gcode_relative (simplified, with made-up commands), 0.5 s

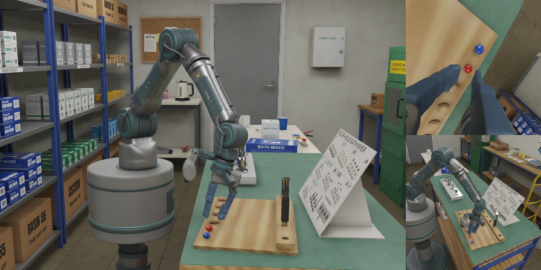R 334 -415 66, -27 -4 -96, -95 -13 27, 28. Base. Camera 395 -1672 528, -6 98 -17, 100 6 0

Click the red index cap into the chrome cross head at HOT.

G91 G1 X-7.2 Y-1.3 Z-35.2
